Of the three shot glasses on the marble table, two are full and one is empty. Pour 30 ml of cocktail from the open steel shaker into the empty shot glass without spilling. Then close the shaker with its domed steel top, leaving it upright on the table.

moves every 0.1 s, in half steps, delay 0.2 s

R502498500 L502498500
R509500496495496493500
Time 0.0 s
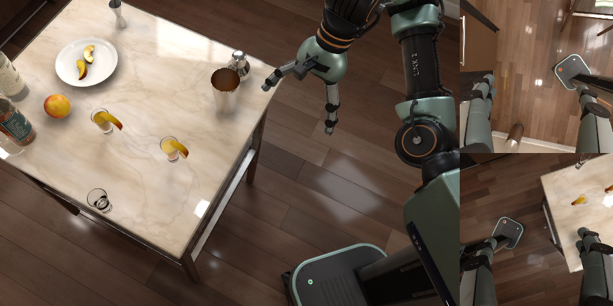C565 R537662353479595478426499567126t500425646i512574647m488574647e597647414 L590677186475597500538510592126t500575645i512426647m488426647e676644161

R516502489485490481500
R526502483477484471500
R528502479470478464500
R533500476467474457500
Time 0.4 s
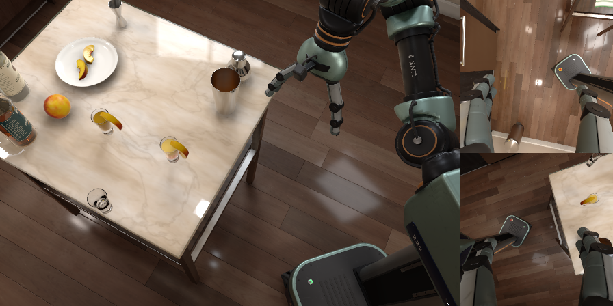C565 R540662351489595471423511563126t500425646i512574647m488574647e595649414 L590677186475597500538509592126t500575645i512426647m488426647e676643162

R533498476468474455500
R533496476468472453500
R533494476468472453500e447554490
R531492477468472455500e442568485
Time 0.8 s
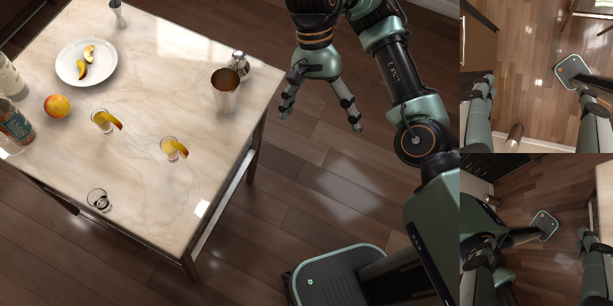C565 R547662345525583450423548541126t500425646i512574647m488574647e582661415 L590677186475597500538509592126t500575645i512426647m488426647e676643162

R526490481468470455500e437580476
R523490486470470456500e439582468
R519490487472470456500e444586463
R516490493472468456500
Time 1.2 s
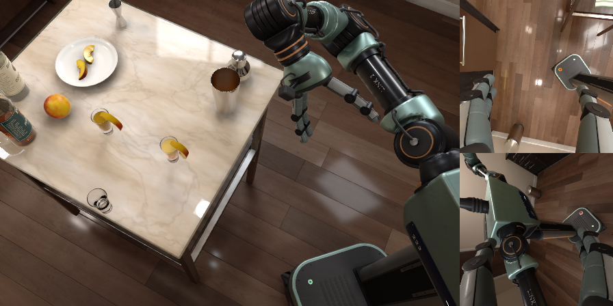C565 R553660341557559443436575514126t500425646i512574647m488574647e569675412 L590677186475597500538509592126t500575645i512426647m488426647e676643161

R513488498472466454500
R507490503472464456500
R502494509473464458500
R497496516473464458500
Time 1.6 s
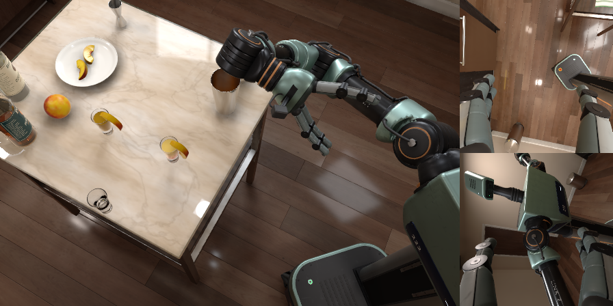C565 R557657340587518453470593480126t500425646i512574647m488574647e558694403 L590677186475597500538510592126t500575645i512426647m488426647e676643162

R492500523473462458500
R485504528475460461500
R479510533475458463500
R474516538474458465500
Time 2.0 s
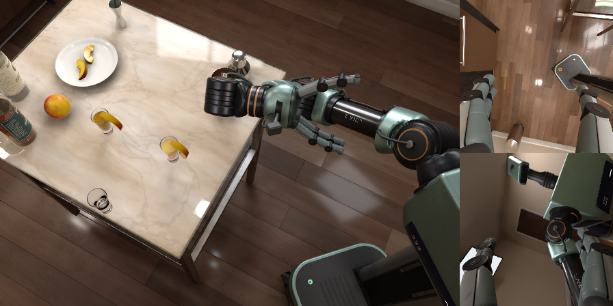C565 R555656344596482480508590458126t500425646i512574647m488574647e553713390 L590677186475597500538510592126t500575645i512426647m488426647e677643162

R469524543472458464500
R464532548472458464500
R459538553470456466500
R454546558470456468500
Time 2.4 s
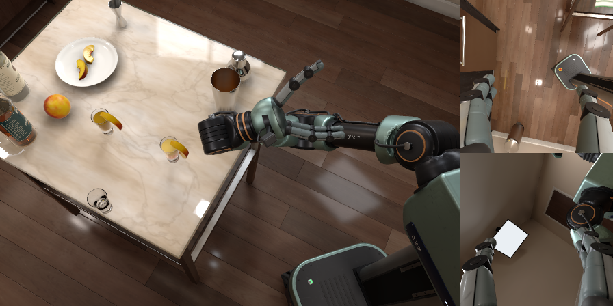C565 R548659354588456516546573449126t500425646i512574647m488574647e555728375 L590677186475597500538509592126t500575645i512426647m488426647e677643162

R449556562471456470500
R450560560473458472500
R449566562470460474500
R452566558472464476500
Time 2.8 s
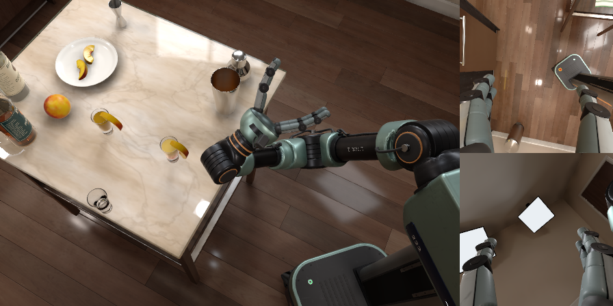C565 R537670367565444552576548456126t500425646i512574647m488574647e562739365 L590677186475597500538509592126t500575645i512426647m488426647e677643162

R450566558472464478500
R451568556472464478500
R451568554473466481500
R451572554473466481500
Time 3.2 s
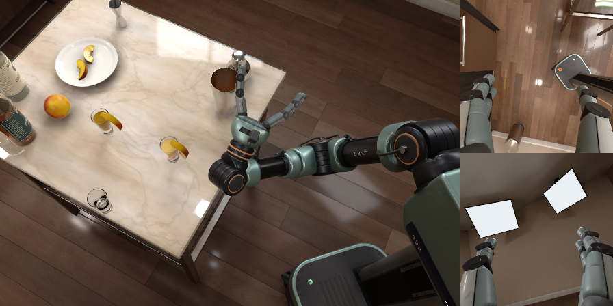C565 R525685380537449578593525472126t500425646i512574647m488574647e571744363 L590677186475597500538509592126t500575645i512426647m488426647e677643162

R449572553472466478500
R453568546473468481500
R455566542475470483500
R463556536479474484500
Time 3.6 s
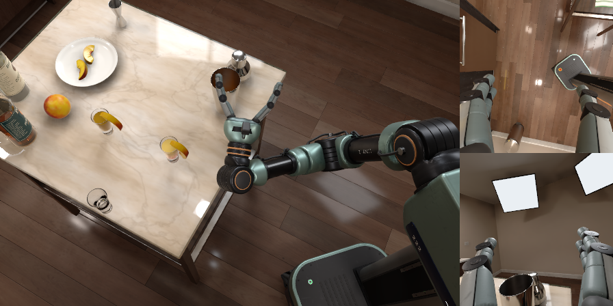C565 R513701392509463592600506493126t500425646i512574647m488574647e578746367 L590677186475597500538509592126t500575645i512426647m488426647e676643161

R470542527484480487500
R481526517489486494500
R493512507494494497500
R500502502
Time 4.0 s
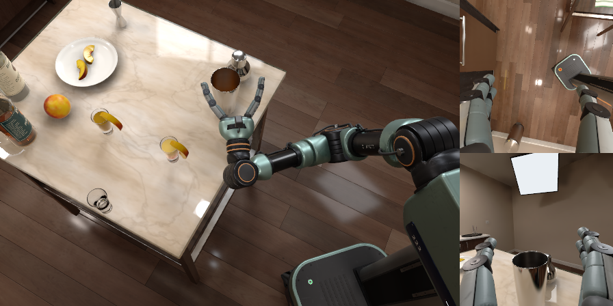C565 R505713399490475596599496509126t500425646i512574647m488574647e582744373 L590677186475597500538509592126t500575645i512426647m488426647e676643162

hold
hold
hold
hold
hold
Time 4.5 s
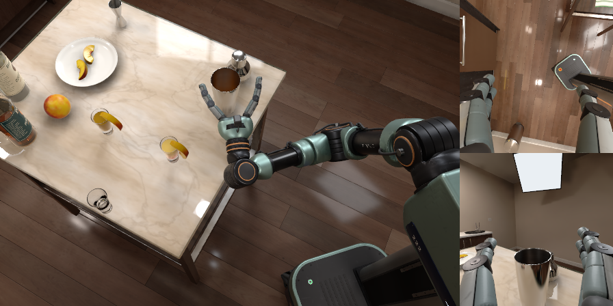C565 R504714399488477597599496511126t500425646i512574647m488574647e582744374 L590677186475597500538509592126t500575645i512426647m488426647e676643162

R504496503
hold
hold
R502504502498498500500t500501500i500499500m500499500
R498528510488496500500t500509500i500495500m500495500
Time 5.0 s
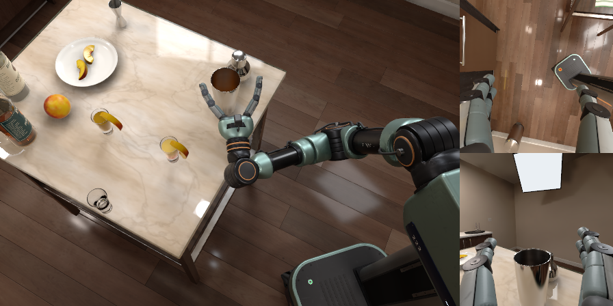C565 R505714399488477597599496511126t500425646i512574647m488574647e582744375 L590677186475597500538509592126t500575645i512426647m488426647e676643162

R492556519480494500500t500512500i500491500m500491500
R491572527476492499500t500511500i500489500m500489500
R492574533474492499500t500508500i500489500m500489500
R493564537476494499500t500506500i500489500m500489500
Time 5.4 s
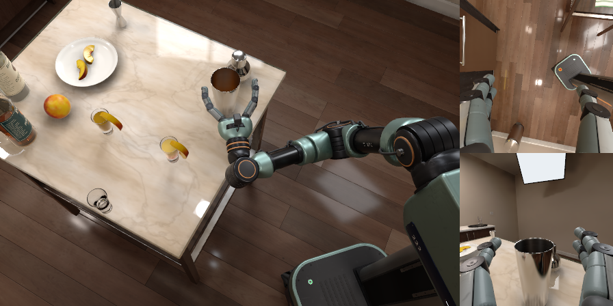C565 R503722402485487598599497515114t500435646i512566647m488566647e583743376 L590677186475597500538509592126t500575645i512426647m488426647e676643162

R495550536480496500500t500505500i500496500m500496500
R496536534482496499500t500505500i500496500m500496500
R497524528486498499500t500498500
R499510516t500509501i500488500m500488500
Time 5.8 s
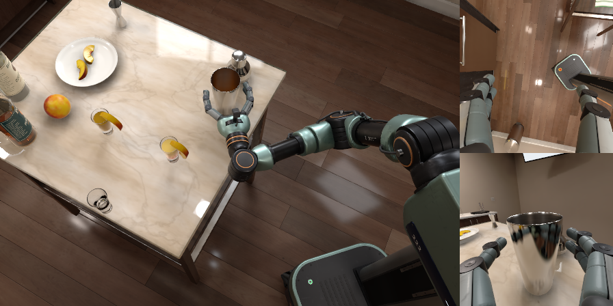C565 R501736410481503598598500519096t500443646i512556647m488556647e585740383 L590677186475597500538509592126t500575645i512426647m488426647e676643162

Rt500502500i500498500m500498500
R502498500t500509500i500494500m500494500
Rt500518498i500488499m500488499
Rt500501499i500496500m500496500
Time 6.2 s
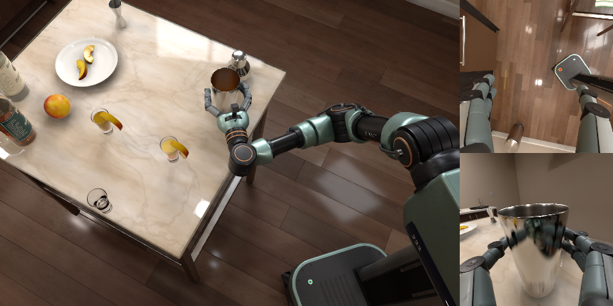C565 R501738412480507598598500520085t500448647i512550647m488550647e585737387 L590677186475597500538509592126t500575645i512426647m488426647e676643162

Rt500498499i500496500m500496500
Rt500500499i500494500m500495500
Rt500517498i500484498m500484498
Rt500530495i500475496m500476496
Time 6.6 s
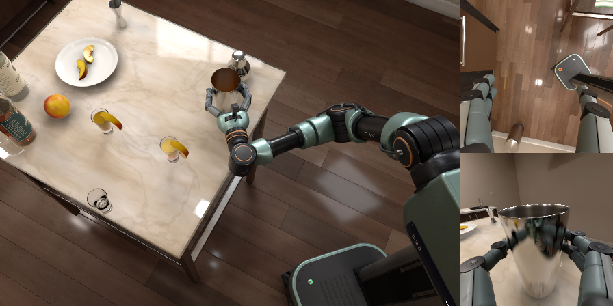C565 R501738412480507598598500520074t500452646i512544647m488543647e585737387 L590677186475597500538509592126t500575645i512426647m488426647e676643162

Rt500531494i500475495m500476495
Rt500535492i500471494m500472494
Ri500470494m500471494
hold
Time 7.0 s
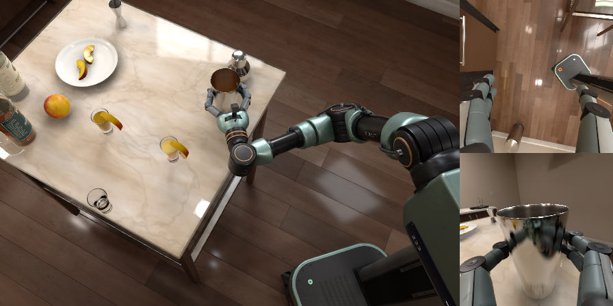C565 R501738412480507598598500520066t500456645i512541646m488539646e585737387 L590677186475597500538509592126t500575645i512426647m488426647e676643162

hold
R502496500 L502496500
R502486500e502488502 L502488500e498492498
R502474500e502476502 L504476501e497486493
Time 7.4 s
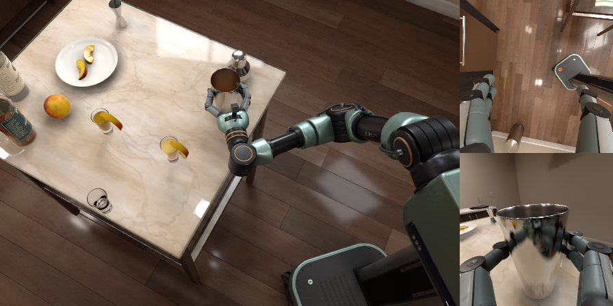C565 R501738412480507598598500520066t500457645i512540647m488539647e585737387 L590677186475597500538509592126t500575645i512426647m488426647e676643162

R502462500e502464500 L504466501e497472495
R504454501e500458502 L504456501e503452507
R504444501e499450506 L504446501e508432520
R502446500e499454506 L502448500e507436516
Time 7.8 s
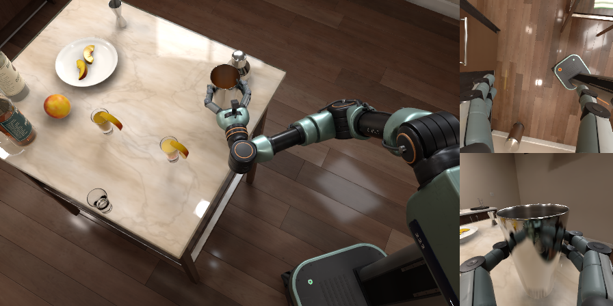C565 R501732413480507598598500520066t500457645i512540647m488539647e585732387 L590671186475597500538509592126t500575645i512426647m488426647e677639161

R502448500e497454504 L502452500e504444511
R502458500e500460500 L502458500e500460500
R502458498e500460500 L502460498e498464498
R502456498e500458500 L502458498e500458500
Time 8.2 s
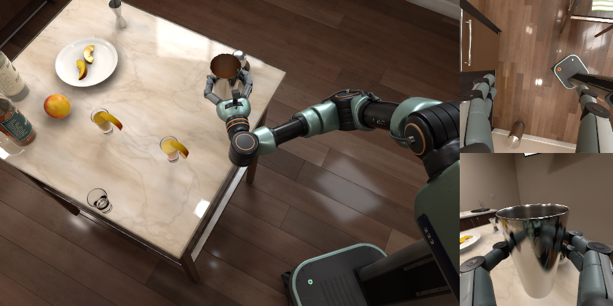C565 R501721413480507598598500520066t500457645i512540647m488539647e585722388 L590661186475597500538510592126t500575645i512426647m488426647e678626165

R502454500e500458502 L504456501e502456502
R502456500e500458500 L504458501e499462496
R504458501e500460500 L504460501e499464496
R502458500e500460500 L504460501e500460500
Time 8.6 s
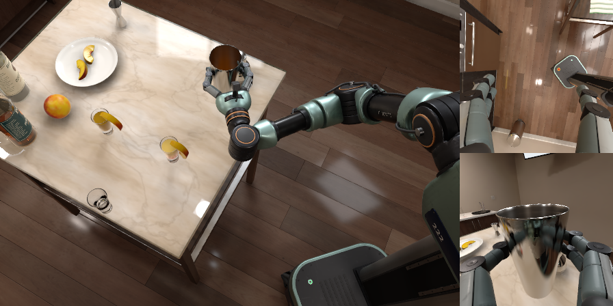C565 R501712413480507598598500520066t500457645i512540647m488539647e585713388 L590652186475597500538509592126t500575645i512426647m488426647e678616165

R502458500e500460500 L504458501e500460500
R502456498e500458500 L504456501e500458500
R504458499e502460500 L504460501e498462498
R504456501e502458502 L504458499e498460498
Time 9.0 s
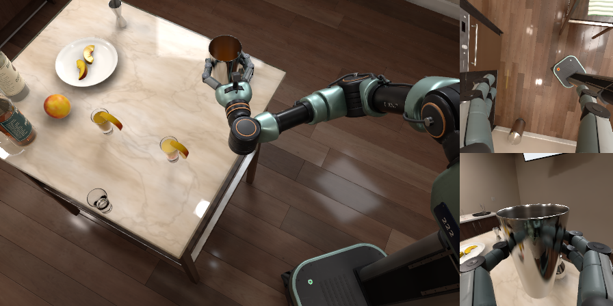C565 R501704413480507598598500520066t500457645i512540647m488539647e585704388 L590643186475597500538509592126t500575645i512426647m488426647e678608164

R502456500e500458502 L502458498e498458500
R502460500e500462498 L502462500e495468493
R502470500e503466494 L504472501e486490475
R502482498e503480494 L504484499e490500480
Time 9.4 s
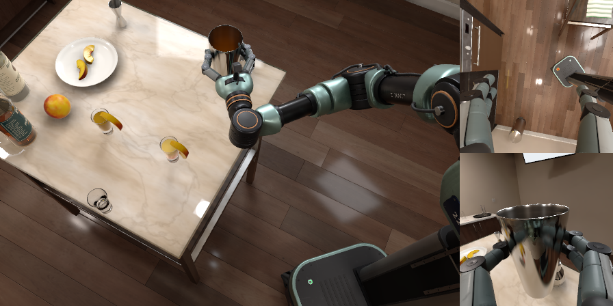C565 R501695413480507598598500520066t500457645i512540647m488539647e585695388 L590634186475597500538510592126t500575645i512426647m488426647e678599164

L502494498
hold
hold
hold
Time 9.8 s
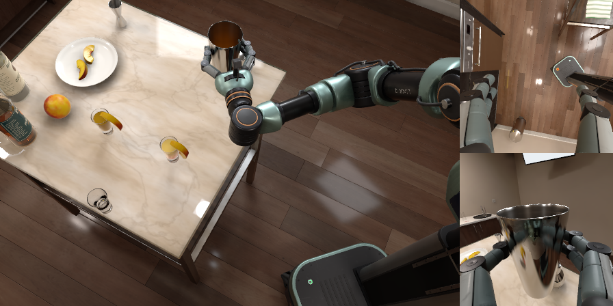C565 R501692412480507598598500520066t500457645i512540647m488539647e585691386 L589632186475597500538509592126t500575645i512426647m488426647e676598161

hold
R488498488500492500500
R470502474500484500500
R456504463500480500500
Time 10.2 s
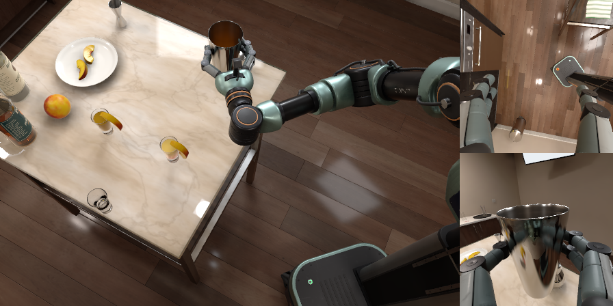C565 R500692412480507598598500520066t500457645i512540647m488539647e585691387 L590631186475597500538510592126t500575645i512426647m488426647e676597161

R449504458500478500500
R442506450500474500500
R435508445500470500500
R430510438500468500500
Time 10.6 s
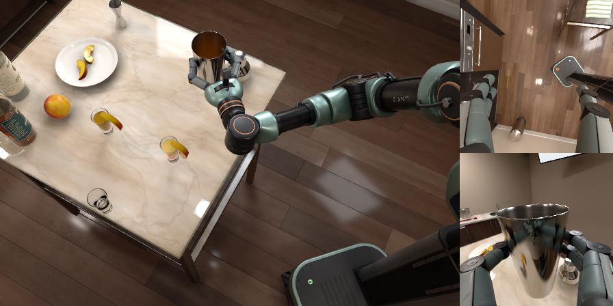C565 R489694404465507593594500535066t500457645i512540647m488539647e584695380 L589631186475597500538509592126t500575645i512426647m488426647e676597162

R427510433502466500500
R425508433507464497500
R429508433509464496500
R435508437512466492500
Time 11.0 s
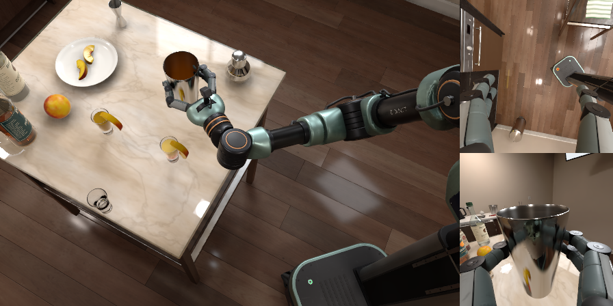C565 R475696392447507585585499553066t500457645i512540647m488539647e581700368 L590631186475597500538510592126t500575645i512426647m488426647e676597162

R441508446516468489500
R446506451521470488500
R451508456523472488500
R455508459523474486500
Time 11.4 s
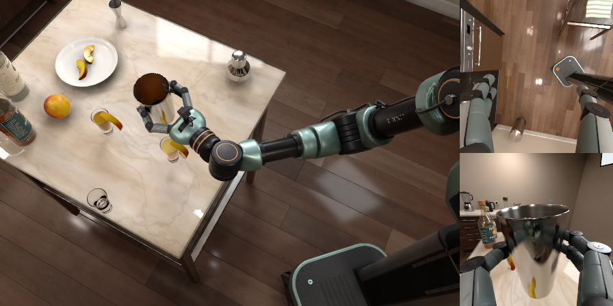C565 R458699377427503568567487573066t500456645i512540647m488539647e578702360 L589631186475597500538509592126t500575645i512426647m488426647e676597161

R457510461521474484500
R457512461523476484500
R459514461524476482500
R459516460524478480500
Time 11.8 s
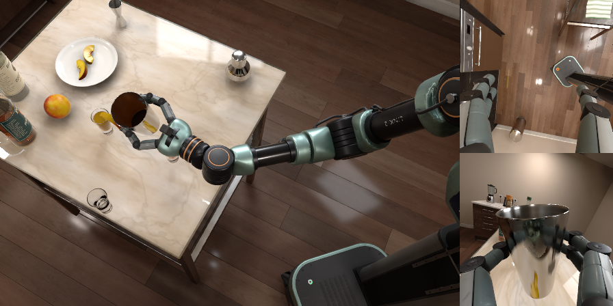C565 R447701368415501553550467580066t500456645i512540647m488539647e575702356 L590631186475597500538509592126t500575645i512426647m488426647e676597161

R460518462522480480500
R462520464522480480500
R464522467524482480500
R469520472522484482500
